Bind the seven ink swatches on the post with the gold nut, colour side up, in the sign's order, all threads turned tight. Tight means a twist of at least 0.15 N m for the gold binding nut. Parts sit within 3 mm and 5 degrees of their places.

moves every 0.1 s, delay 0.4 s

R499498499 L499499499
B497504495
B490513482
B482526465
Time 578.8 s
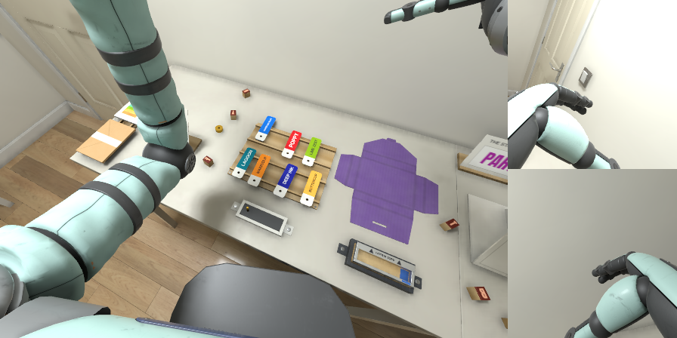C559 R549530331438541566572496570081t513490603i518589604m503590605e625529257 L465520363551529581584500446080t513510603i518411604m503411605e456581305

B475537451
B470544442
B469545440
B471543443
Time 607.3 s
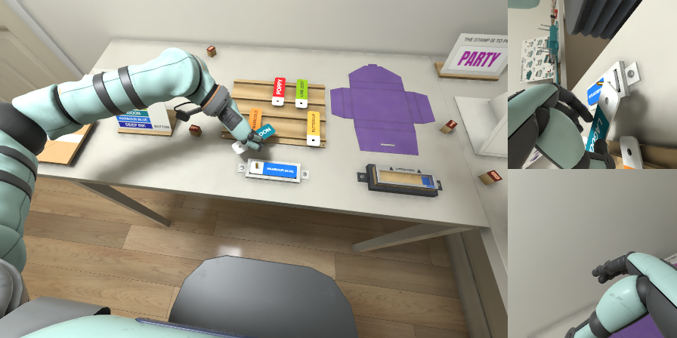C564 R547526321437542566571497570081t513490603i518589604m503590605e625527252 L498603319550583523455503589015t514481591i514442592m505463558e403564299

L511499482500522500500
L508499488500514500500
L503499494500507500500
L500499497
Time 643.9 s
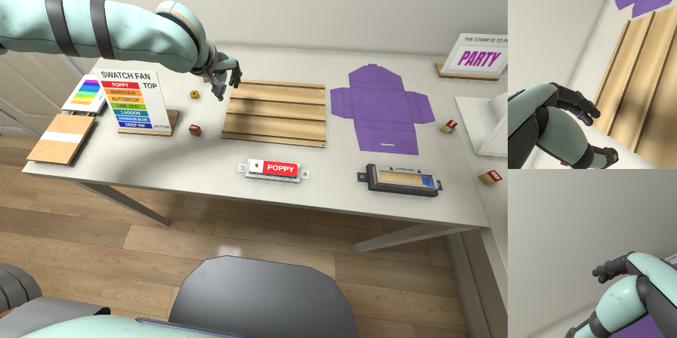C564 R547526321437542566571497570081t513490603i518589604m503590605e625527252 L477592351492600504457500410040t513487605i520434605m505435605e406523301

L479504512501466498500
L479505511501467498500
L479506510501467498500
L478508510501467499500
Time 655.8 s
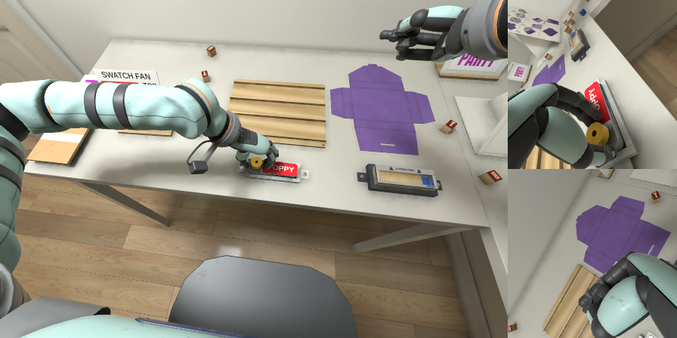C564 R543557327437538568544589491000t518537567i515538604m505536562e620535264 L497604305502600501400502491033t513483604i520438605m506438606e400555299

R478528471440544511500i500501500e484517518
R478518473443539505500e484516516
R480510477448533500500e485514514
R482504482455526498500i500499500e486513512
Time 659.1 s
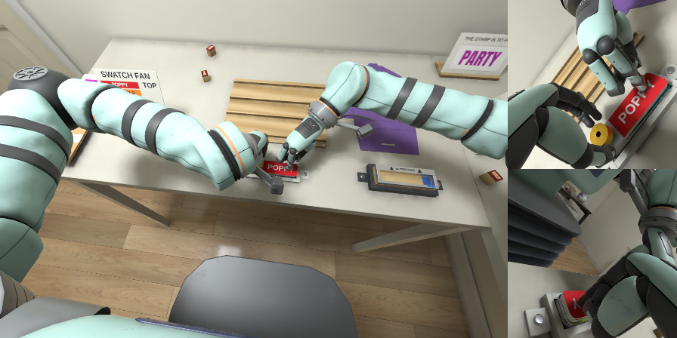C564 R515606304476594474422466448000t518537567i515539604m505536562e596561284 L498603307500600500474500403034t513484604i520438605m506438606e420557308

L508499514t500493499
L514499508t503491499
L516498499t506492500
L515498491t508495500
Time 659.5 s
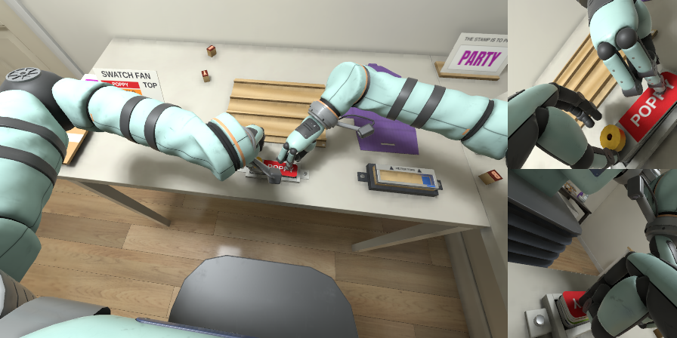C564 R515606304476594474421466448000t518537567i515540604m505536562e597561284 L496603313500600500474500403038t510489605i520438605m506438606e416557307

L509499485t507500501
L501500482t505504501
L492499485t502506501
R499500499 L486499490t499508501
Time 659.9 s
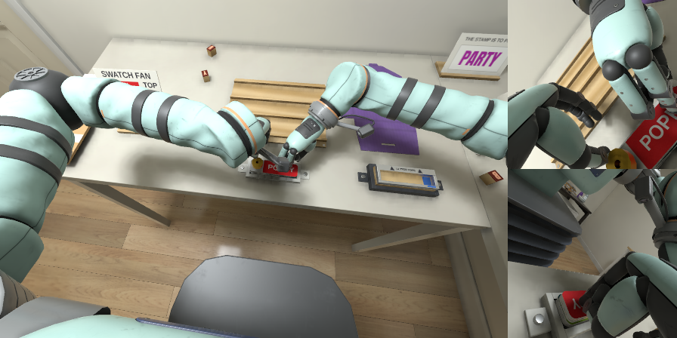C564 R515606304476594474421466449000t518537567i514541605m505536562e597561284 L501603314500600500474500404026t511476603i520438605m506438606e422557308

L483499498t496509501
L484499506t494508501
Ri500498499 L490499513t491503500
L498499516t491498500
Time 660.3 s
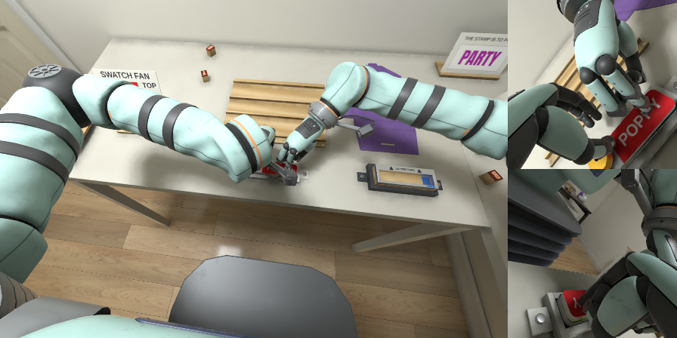C564 R515606304476594474421466449000t518537567i514542605m505536562e596561284 L499603308500600500474500403028t520479604i520438605m506438606e421557308

Ri500498499 L507499514t493493500
Ri500501500 L514499509t498490500
L516499501t502489500
L515499492t508490500
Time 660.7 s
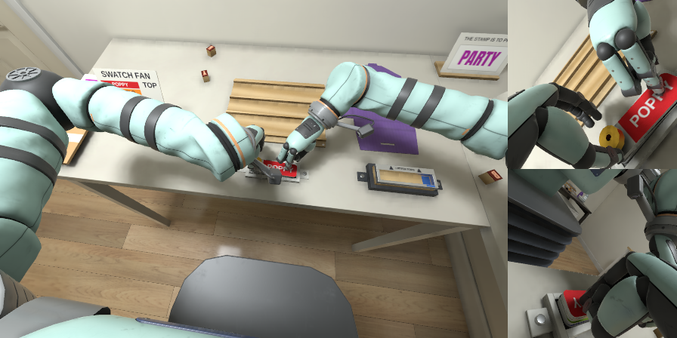C564 R515606304476594474421466448000t518537567i514541604m505536562e597561284 L496603313500600500474500403042t512493605i520438605m506438606e416557307

Ri500498500 L510499485t511495500
Ri499503501 L502499481t511502501
Ri500497499 L493499484t509508502
L486500489t504512502
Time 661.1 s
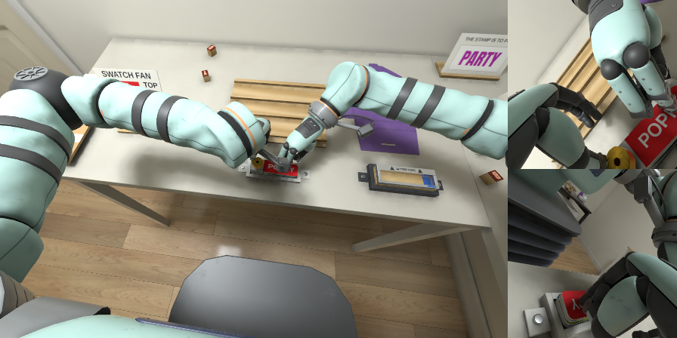C564 R515606304476594474421466449000t518537567i515541604m505536562e597561284 L501603314500600500474500404027t504478603i520438605m506438606e422557308

Ri500498499 L483500498t500514502
Ri500499499 L484500506t495513502
L489500513t493509501
Ri500502500 L497499516t492502500
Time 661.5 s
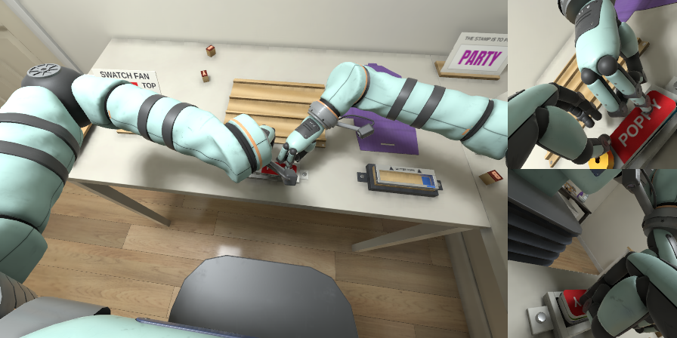C564 R514606304476594474422466448000t518537567i514540604m505536562e596561284 L500603309500600500474500403023t519473603i520438605m506438606e421557308

L506499514t491495500
Ri499504501 L513499509t492488500
L516499502t496483500
Ri499504501 L516499495t503479500
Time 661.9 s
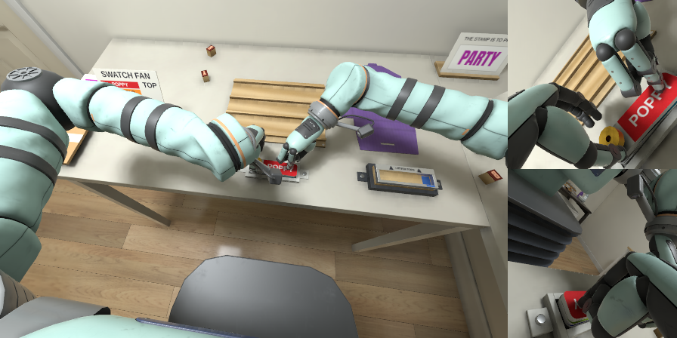C564 R515606304476594474421466448000t518537568i515537603m505536562e597561284 L495604312500600500474500403045t519495605i520438605m506438606e416557307

L511499488t511477501
Ri499504501 L505499485t519476501
Ri499504501 L498498487t523476500
Ri499503501 L492498491t522477498
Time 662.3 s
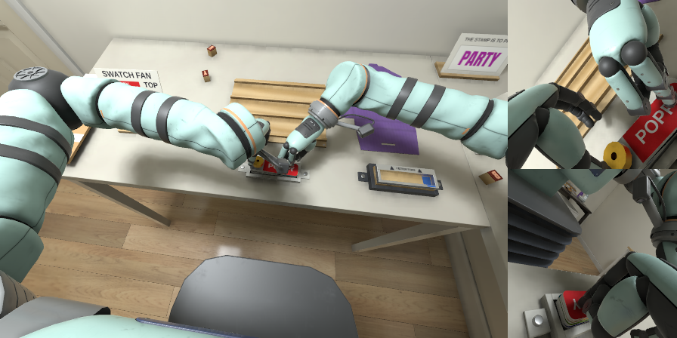C564 R515606304476594474421466449000t518537568i515538604m505536562e597561284 L501604313500600500473500404046t495497602i520438605m506438606e422557308

Ri499503501 L491499493t514480496
Ri499503501 L493499494
Ri500501500 L495499496t502490498
Lt499494499
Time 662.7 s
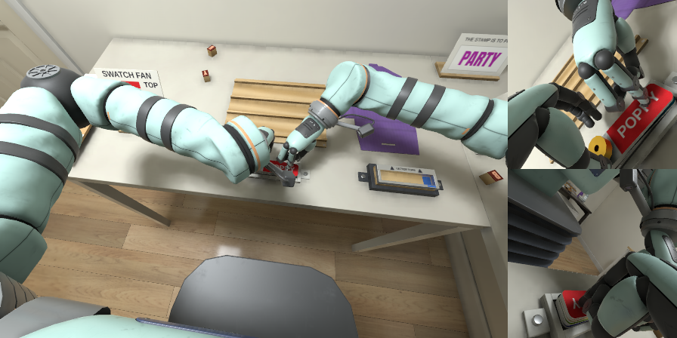C564 R515606304476594474421466448000t518537567i514540604m505536562e596561285 L499604308500600500473500404032t515482604i520438605m506438606e421557308

Lt497498500
Ri500498499 Lt495500500
Ri500499500 Lt494502501
Lt492503501
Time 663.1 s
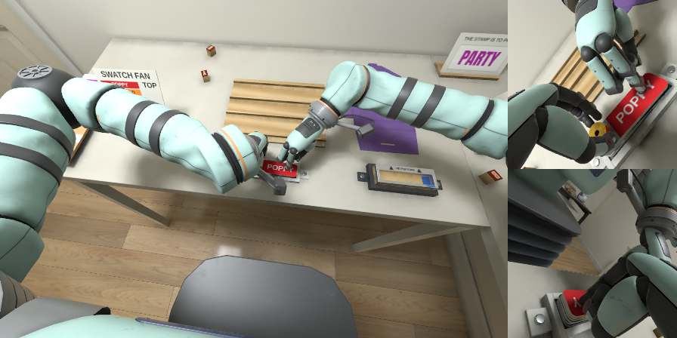C564 R515606304476594474421466448000t518537567i514542605m505536562e596561284 L497604306500600500474500404022t522473603i520438605m506438606e420557308

Ri500498500 Lt493504501
Lt493504500
Lt495504500
Lt497504500
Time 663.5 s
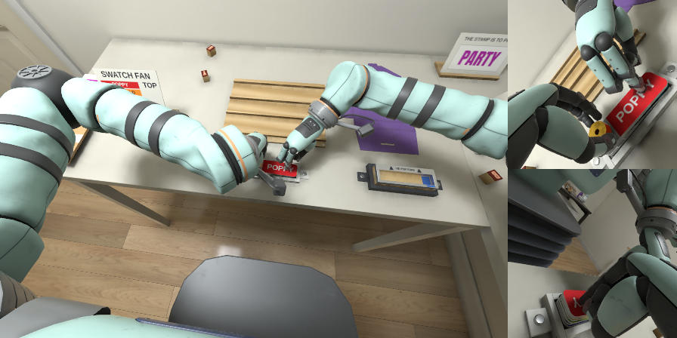C564 R515606304476594474422466448000t518537567i514542605m505536562e596561284 L497604306500600500474500404026t517476604i520438605m506438606e420557308

Lt501503500
Lt502502500
hold
hold
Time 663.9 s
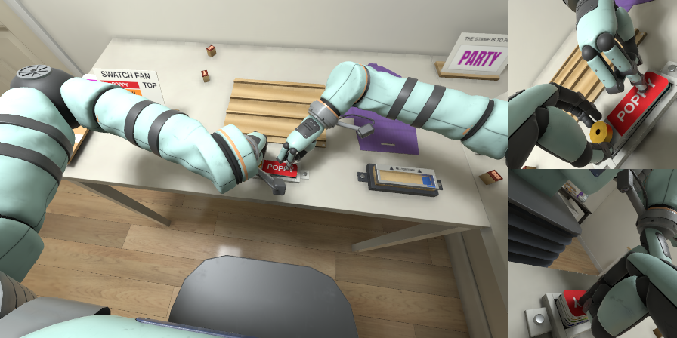C564 R515606304476594474421466448000t518537567i514540605m505536562e597561284 L497604306500600500474500404030t511480604i520438605m506438606e420557308

hold
L501499500
L503498503
Ri500501500 L503498506
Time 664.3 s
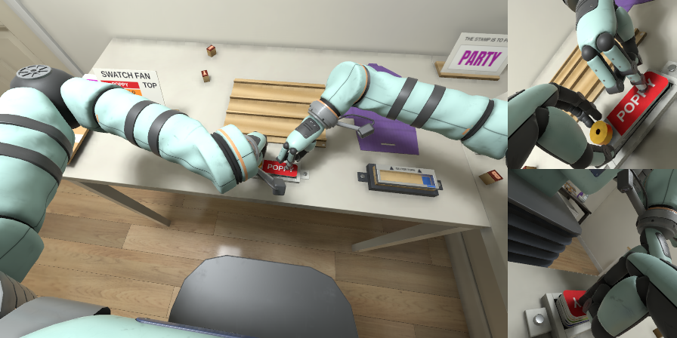C564 R515606304476594474421466448000t518537567i514540605m505536562e596561284 L497604306500600500474500404032t512483604i520438605m506438606e420557308

L497498508
L491498510
Ri500501500 L493499513
Ri500501500 L499499515t501495500
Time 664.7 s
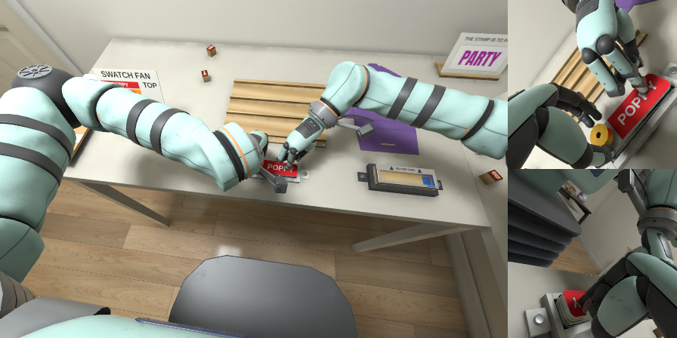C564 R515606304476594474421466448000t518537567i514540604m505536562e596561284 L497604308500600500474500404035t512486604i520438605m506438606e420557308

Ri500501500 L508499513t501494500
L514499508t503493500
L517499499t505493500
Ri499501500 L516499491t507496500
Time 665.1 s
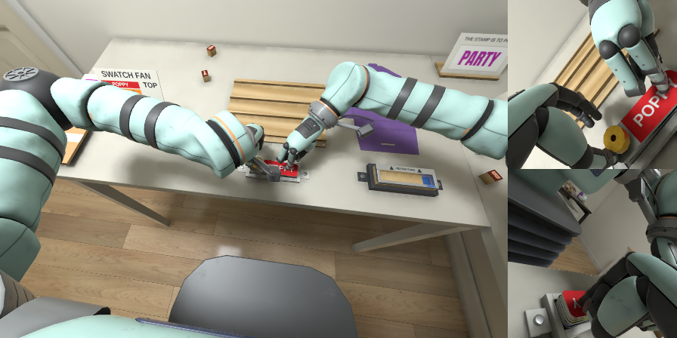C564 R515606304476594474421466448000t518537567i515539604m505536562e597561284 L496604314500600500474500404037t510488604i520438605m506438606e416557307

L509499485t507501500
L501499482t506504501
Ri499501500 L492499485t502506501
L486499490t499508501
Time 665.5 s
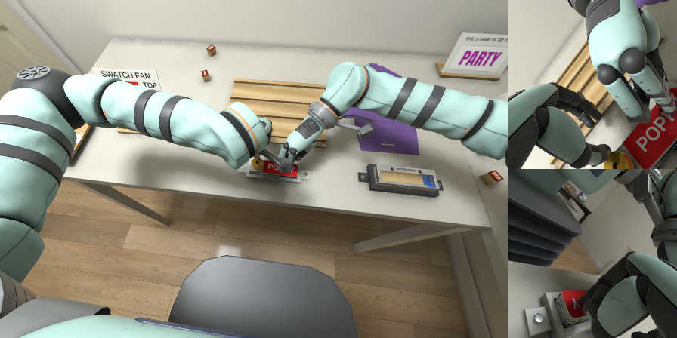C564 R515606304476594474421466448000t518537567i515539604m505536562e596561284 L502604313500600500474500404025t512476603i520438605m506438606e422557308

L484499499t496509501
Ri499502500 L485500507t494507501
L490500513t491503500
L498499516t491497500
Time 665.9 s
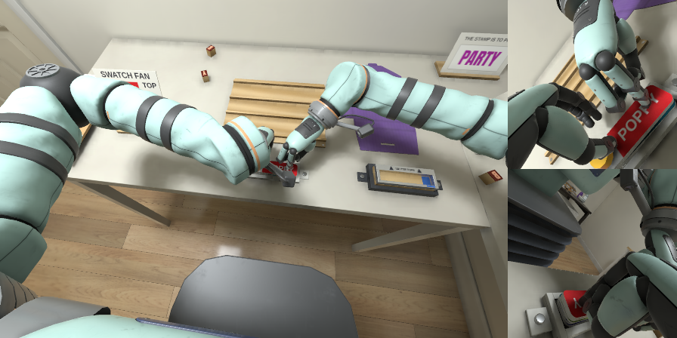C564 R515606304476594474421466448000t518537567i515539604m505536562e596561284 L498604308500600500474500404031t520482604i520438605m506438606e421557308

L507499514t494493499
L514499509t498490499
L517498500t502489500
L515498492t507491500
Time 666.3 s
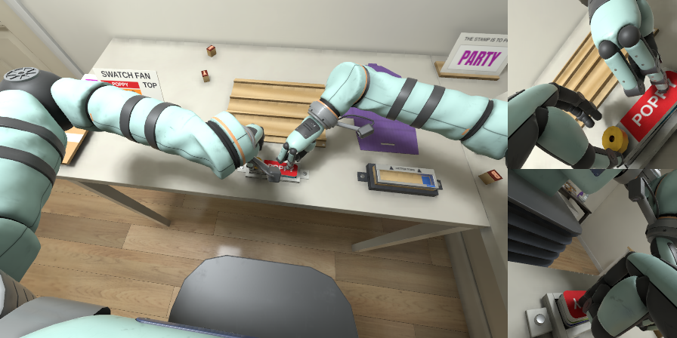C564 R515606304476594474421466448000t518537567i515539604m505536562e597561284 L496604313500600500474500404042t511493605i520438605m506438606e416557307

L509499485t510496501
L502499482t510502501
Ri499503500 L493500484t508508502
L487500488t504513503
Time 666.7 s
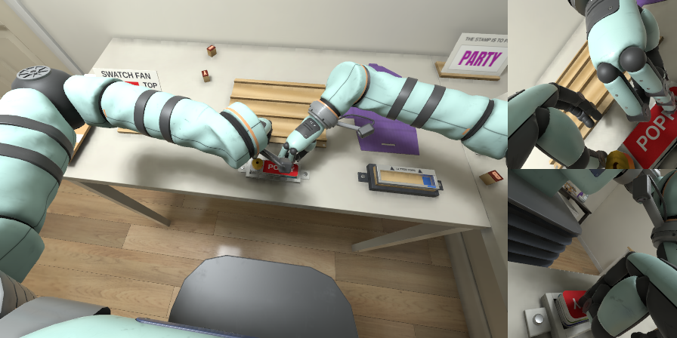C564 R515606304476594474421466449000t518537567i515539604m505536562e597561284 L501604314500600500473500404027t505478603i520438605m506438606e422557308

Ri499503500 L487499490t499515503
L490500490t494515502
L494499494t492510501
Lt495501500
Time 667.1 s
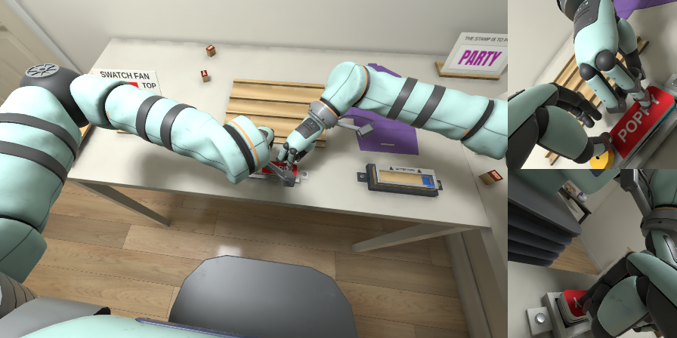C564 R514606304476594474422466448000t518537567i514540604m505536562e596561284 L499604308500600500474500403023t521474603i520438605m506438606e421557308

L500499500t497497499
Ri499504500
Ri499504500
Ri499505500 Lt500499500
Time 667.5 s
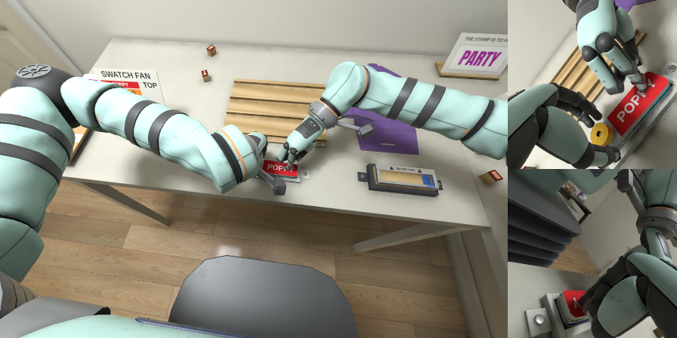C564 R515606304476594474421466449000t518537567i515540604m505536562e597561284 L497604306500600500474500404037t513487605i520438605m506438606e420556308

Ri499505501
Ri499506501
Ri499506501
Ri499506501
Ri499506501
Ri499506501
Ri499506501
Ri499507501
Ri499507501
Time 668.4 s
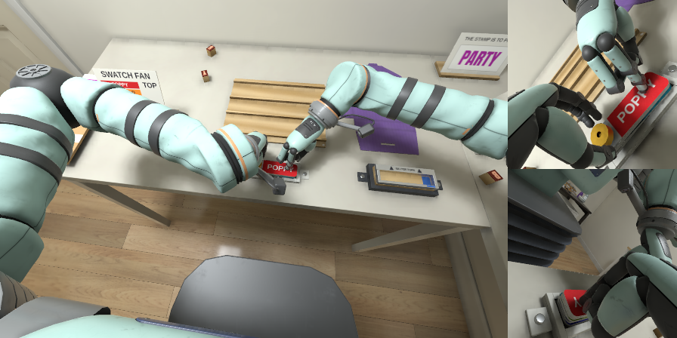C564 R515606304476594474421466448000t518537567i514541605m505536562e596561284 L497604306500600500474500404033t513484604i520438605m506438606e420557308

Ri499507501
Ri499506500
Ri499506500
Ri499505500
Ri499505500
Ri499505500
Ri499505500
R499499499i499505500
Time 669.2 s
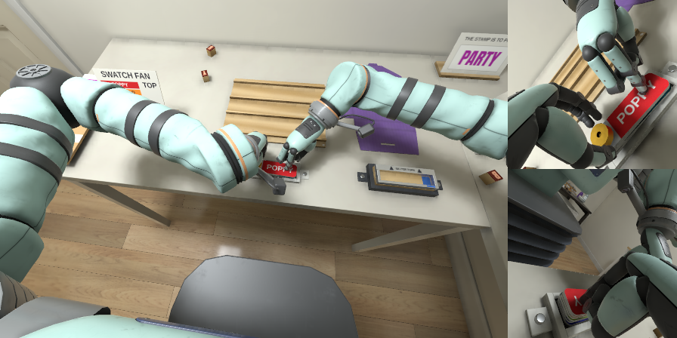C564 R515606304476594474421466448000t518537567i514543605m505536562e596561284 L497604306500600500474500404033t513484604i520438605m506438606e420557308

R499494498i499505500
R499488495i499505500
R500490484i500501500
R500497475i500498499
R500507481i500497499
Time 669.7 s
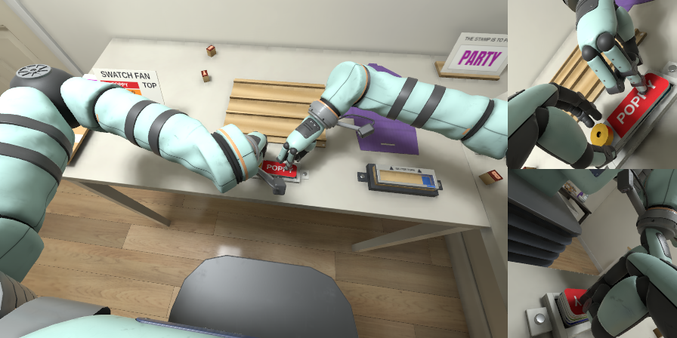C564 R515604304476594474421466448000t518537567i514543606m505536562e597561284 L497604306500600500474500404033t513484604i520438605m506438606e420557307

R500513492i500499500
R500511499
R500505503
R500501504
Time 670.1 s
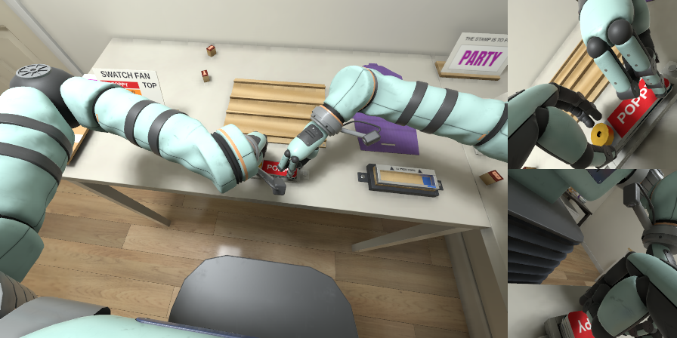C564 R515605297476594474421466448000t518537567i515539604m505536562e600561281 L497604306500600500474500404033t513484604i520438605m506438606e420556308

R500499503
R500499501
hold
hold
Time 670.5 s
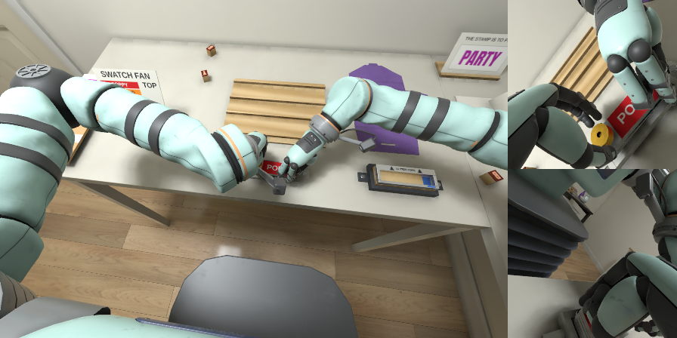C564 R515608298476594474421466449000t518537567i514540605m505536562e600563281 L497604306500600500474500404033t513484604i520438605m506438606e420556307

R500492497
R500486497
R499486504
R499490512
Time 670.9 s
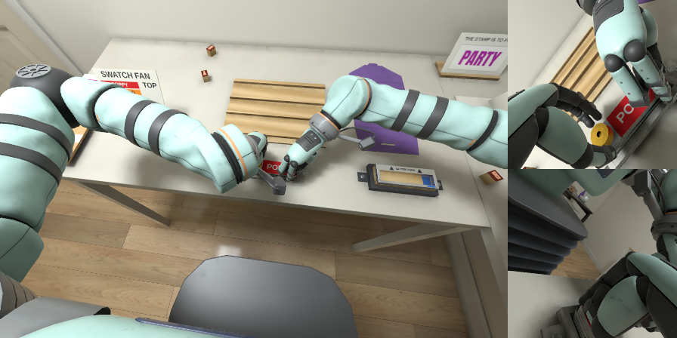C564 R515608298476594474421466448000t518537567i514540605m505536562e599563282 L497604306500600500474500404033t513484604i520438605m506438606e420557307

R499497514
R500503512
R500506506
R500506501
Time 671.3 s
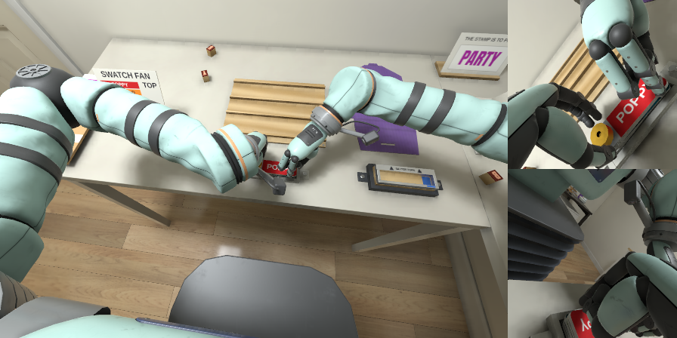C564 R515603301476594474421466448000t518537567i514540605m505536562e599560283 L497604306500600500474500404033t513484604i520438605m506438606e420557308

R500503499
hold
hold
hold
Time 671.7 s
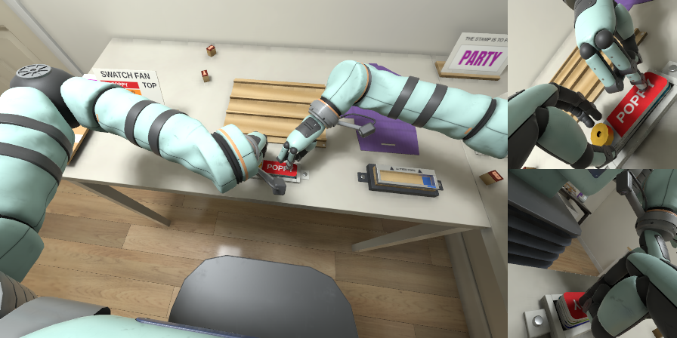C564 R515606304476594474421466449000t518537567i514540605m505536562e597561284 L497604306500600500474500404033t513484604i520438605m506438606e420556307

R499502499 L500498499t500499500i500501500m500503499
R499504499 L499498498t500495500i500505500m500506499
Lm500506500
L500499499500501500500t500495500i500505500m500505500
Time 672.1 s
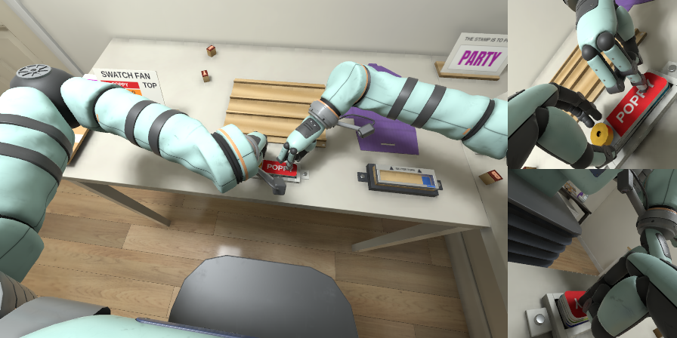C564 R515606304476594474421466449000t518537567i514540605m505536562e597561284 L497604306500600500474500404033t513484604i520438605m506438606e420557308

L500499500500505500500t500496500i500505500m500505500
L500499500500511500500t500496500i500505500m500505500
L500499499500528500500t500501500i500505500m500501500
L499500499500545500500t500496499i500501499m500502499
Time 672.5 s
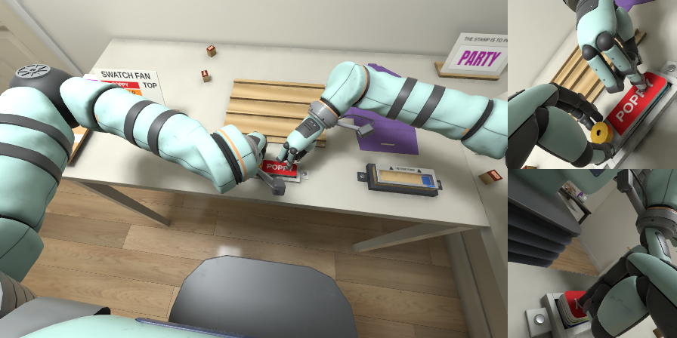C564 R515606304476593474422465449000t518537567i514540605m505536562e596561284 L497604306500600500472500404022t513479604i520444605m505444605e420557308

L498500498499553500500t500488497i499504499m500505498
L499499498499555500500t501481494i498508497m499508496
L500499499499555499500i498511497m499510496
L500499500499555498500t502483495m500511496
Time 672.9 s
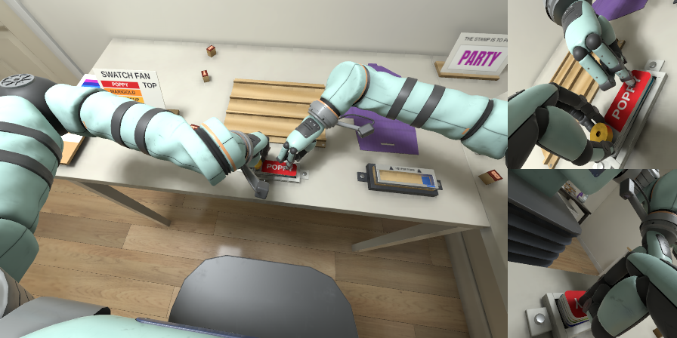C564 R515606304476593474422465449000t518537567i514540605m505536562e596561284 L497604306499600500437499422021t513479605i520446606m505445605e409559303

L500498500500555498500i499511497
L500498500500555499500m500509497
L500498499500555500500
L500498499500555500500
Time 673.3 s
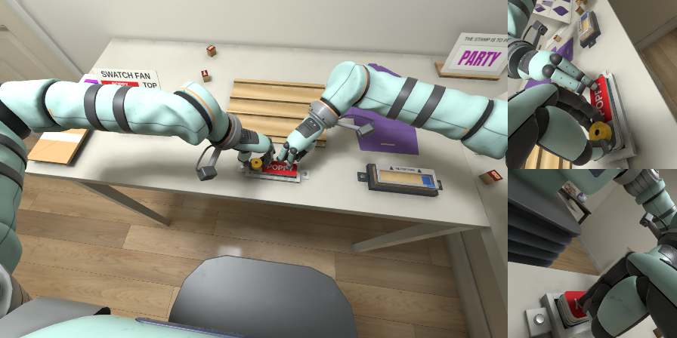C564 R515606304476593474422465449000t518537567i514540605m505536562e596561284 L497604306499600500400499495017t513476604i520445605m505446605e401554300

L500498499499555500500
L500498499499555500500
L500498499500555500500
L500498499501551500500
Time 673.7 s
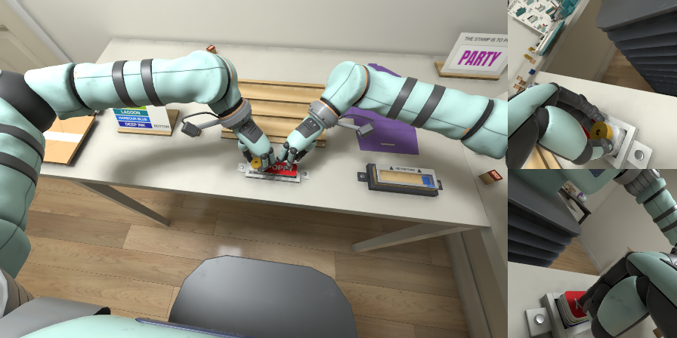C564 R515606304476593474422465449000t518537567i514540605m505536562e596561284 L497604306500600500437500578017t513476604i521445606m505447605e412555305

L500498499501531500500
L499498499500511500500
hold
Lt498482494i498511496
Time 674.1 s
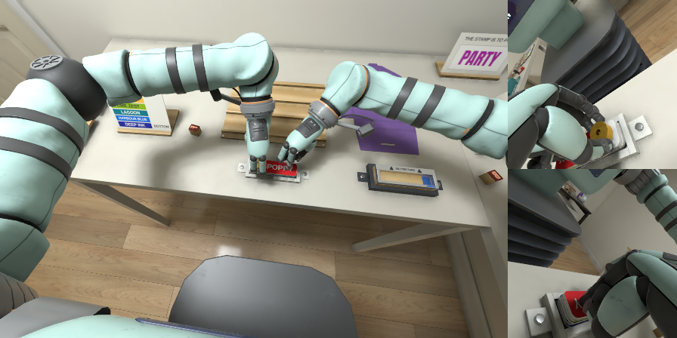C564 R515606304476593474422465449000t518537567i514540605m505536562e596561284 L497604306500600500503500600017t514476604i521446606m505447605e431554310

Lt499487496i498508497m500506497
Ri500499499 Lt500495499i499503499m500502499
Lt501500500i500499500m500499500
L499498499501498500500t500501500i500499500m500499500
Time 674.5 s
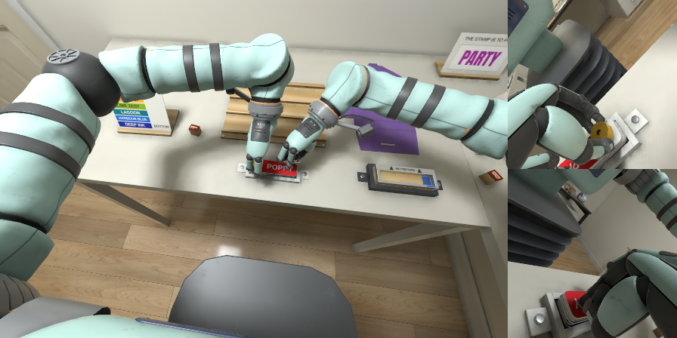C564 R515606304476593474422465449000t518537567i514540605m505536562e596561284 L497604306501600499512501599017t515476604i521446606m505448605e433553311

R500504499i500502501 L499498499500493500500t500501500i500498500m500498500
Ri500503501 L500498499500474500500t500502500i500498500m500498500
Ri500498499 L499499500500454500500t500505500i500494500m500493500
Ri500497499 L498499500500446500500t499506500i500494500m500493500
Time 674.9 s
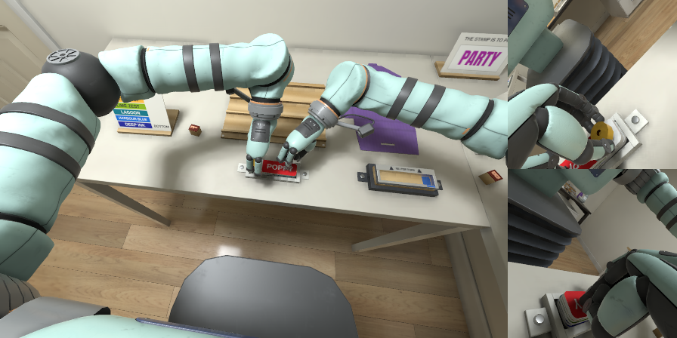C564 R515606304476593474422465449000t518537567i514541604m505536562e596561284 L497604306500600500511500599021t515478605i521444606m505446605e433553311

Ri500497499 L498498499500444500500
L500498499500444500500t499501500m501498500
L500499500500444499500t499499500
Ri500500499 L500499501500443499500
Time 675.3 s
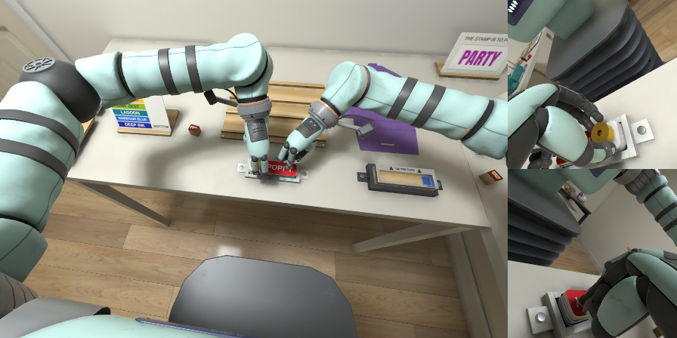C564 R515606304476593474422465449000t518537567i514540604m505536562e597561284 L497604306499600501445499584032t514484605i521438605m505439605e420556308

L500499500500443499500i499501500
Ri500501500 L501499499500444500500m499498500
Ri500501500m500501501 L502498498500448499500m499498500
Ri500501500 L502497500501468498500m500499500
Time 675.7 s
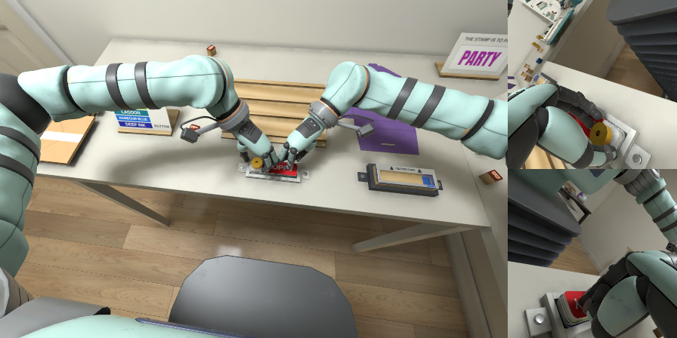C564 R515606304476593474422465449000t518537567i515540604m505535561e597561284 L496604306499600500401499513033t513484605i520437605m506440605e404553301

L501498500501489499500
hold
hold
hold
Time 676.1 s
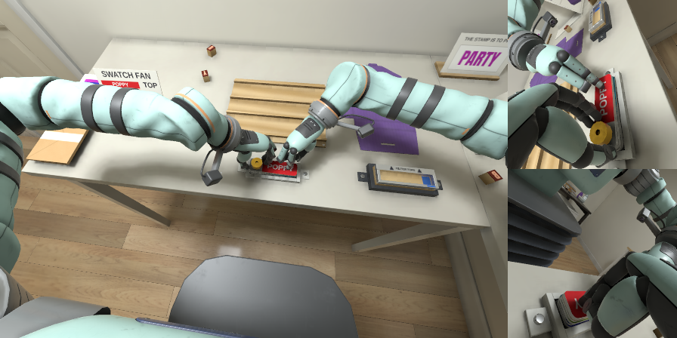C564 R515606304476593474422465449000t518537567i515539604m505537562e596561284 L497604306500600500410501456033t513484605i520438605m505438605e402553301

hold
Ri500501500
L500500499
hold
Ri499502500
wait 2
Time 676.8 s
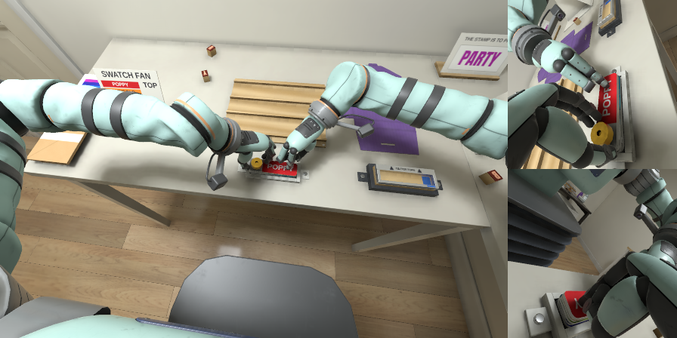C564 R515606304476593474422465449000t518537567i515539604m505537563e597561284 L497604306500600501411501454033t513484605i520438605m506438605e402554300

L501499500t500494500i500505500m500505500
hold
Ri499503500 Lt499494500i500505500m500505500
L500499500500501500500t499495500i500506500m500505500
Ri499504501 L500499499499505500500t499500500i500505500m500505500
L500499499500511501500i500506500m500505500
Ri499505501 L499500499500528501500t500494498i500502499m500502499
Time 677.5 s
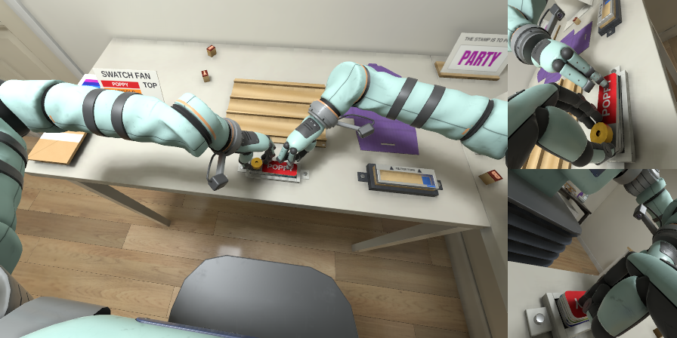C564 R515606304476593474422465448000t518537567i515540604m505537563e597561284 L497604306500600500411500454024t513479605i520442605m506442605e402554301

Ri499505501 L499500500499545500500t501486496i499505498m499504498e500493501
Ri499505501 L500499500500552499500t502480494i499508497m499508496
Ri499506501 L500498500500554499500t501480493i499510496m500509496
Ri499506501 L501498500499555499500t500481494i499510497
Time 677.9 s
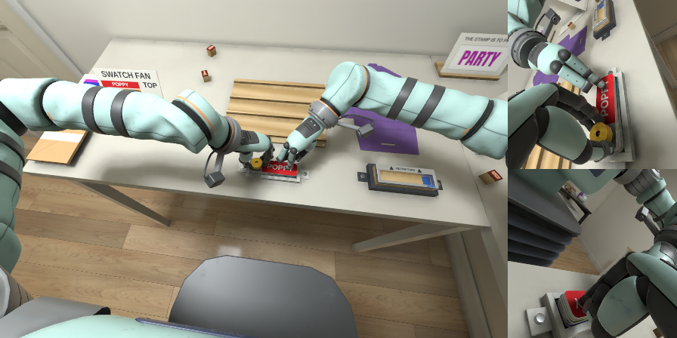C564 R515606304476593474422465448000t518537567i514540605m505537563e596561284 L497604306499600500405499468020t513479605i520446606m506445606e401551300

L501498500499555500500t499482494
Ri499507501 L501498499500555500500
L501498499500552500500
L501497499499532500500
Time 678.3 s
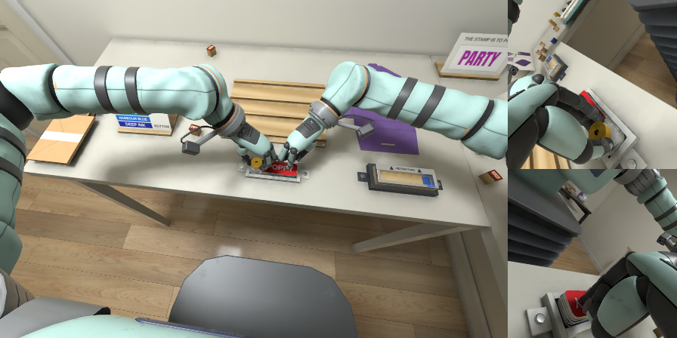C564 R515606304476594474422466448000t518537567i514541605m505537563e597561284 L497604306499600500410499544017t515475604i520446605m505445605e408553304

Ri499507501 L501498499500511500500
Lt496481494
hold
Ri498507501 Lt496484495i498509497m499506497
